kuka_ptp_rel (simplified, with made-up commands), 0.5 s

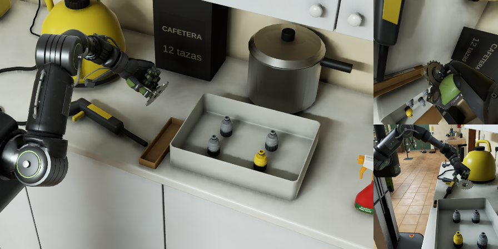R joints 137 -12 12 82 -60 -57 14, 563 -169 120, -17 -87 -47, 87 9 -48, 17, tips 19 28 98, 20 71 98, 6 50 62, -12 47 56, -26 46 51. Torso joints 781. Camera -658 -868 1222, 68 33 -65, 44 -90 0

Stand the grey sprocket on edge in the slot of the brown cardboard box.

PTP_REL {A1 3.00, A2 0.90, A3 1.23, A4 13.10, A5 -14.66, A6 -4.44, A7 -0.88}
GRIP(2.2)
